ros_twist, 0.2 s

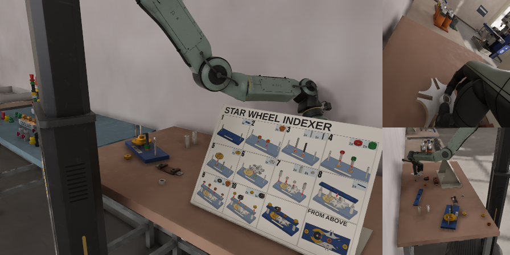R 626 -251 51, 0 -1 -100, -19 -98 1, 9, tips 23 35 129, 25 71 131, 8 55 76, -13 51 67. Base. Camera -204 -821 442, 47 84 -27, 87 -49 -1

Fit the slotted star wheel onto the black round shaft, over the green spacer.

twist: {linear: {x: -0.036, y: 0.195, z: 0.030}, angular: {x: -0.01, y: 0.00, z: 0.60}}
gripper: {position: 0.000}
thumb: {thumb_x: 0.000, thumb_y: 0.000, thumb_z: 0.000}
index: {index_x: 0.000, index_y: 0.000, index_z: 0.000}
middle: {middle_x: 0.000, middle_y: 0.000, middle_z: 0.000}
ring: {ring_x: 0.000, ring_y: 0.000, ring_z: 0.000}
cmd_vel: {linear: {x: 0.000, y: 0.000}, angular: {z: 0.00}}
